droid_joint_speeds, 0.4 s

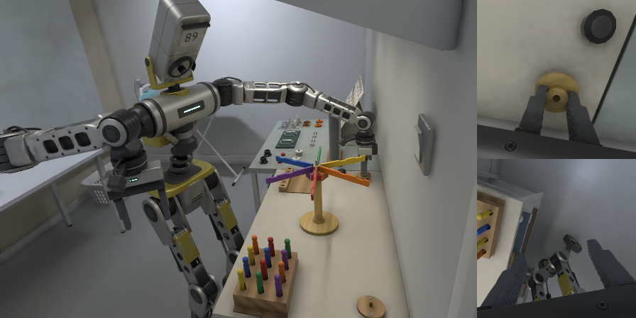R joints -38 101 50 112 -78 97 66, 360 -384 270, 1 -1 -100, -58 -82 0, 74. L joints 78 46 -103 45 100 -69 19, 533 453 32, 0 -1 -100, -37 93 -1, 25. Torso joints 437. Base. Camera 910 -649 628, -63 66 -40, 76 64 -13

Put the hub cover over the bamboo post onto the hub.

[-0.01, 0.00, -0.01, 0.00, -0.01, -0.02, 0.00, 0.33, 0.50, 0.20, -0.07, 0.71, -0.11, -0.34, 0.52, 1.00, 0.006, 0.000, 0.000, 0.000]
